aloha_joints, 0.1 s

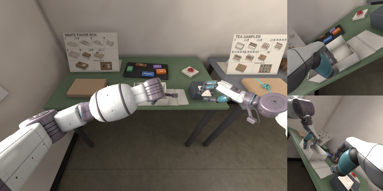R joints 22 69 -7 114 120 -22 -57, 659 -331 916, 45 43 -78, 58 53 62, 20, tips 21 38 153, 30 78 154, 6 79 154. L joints 80 24 -71 111 19 -92 72, 694 -57 830, 5 1 -100, -100 -2 -5, 0, tips 22 -45 153, 30 -66 155, 6 -66 155. Torso joints 431. Base. Head 0 47. Camera 218 0 1384, 68 0 -73, 0 -100 0
[1.398, 0.422, -1.233, 1.929, 0.335, -1.613, 1.262, 0.00, 0.022, -0.045, 0.153, 0.030, -0.066, 0.155, 0.006, -0.066, 0.155, 0.389, 1.196, -0.116, 1.987, 2.094, -0.384, -0.992, 0.17, 0.021, 0.038, 0.153, 0.030, 0.078, 0.154, 0.006, 0.079, 0.154, 0.431, 0.000, 0.000, 0.000, 0.000, 0.819]

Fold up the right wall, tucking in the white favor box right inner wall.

[1.398, 0.423, -1.232, 1.930, 0.335, -1.613, 1.261, 0.00, 0.025, -0.074, 0.141, 0.029, -0.048, 0.146, 0.007, -0.056, 0.150, 0.392, 1.195, -0.120, 1.986, 2.092, -0.383, -0.991, 0.17, 0.021, 0.039, 0.153, 0.030, 0.078, 0.154, 0.006, 0.078, 0.154, 0.431, 0.000, 0.000, 0.000, 0.000, 0.819]
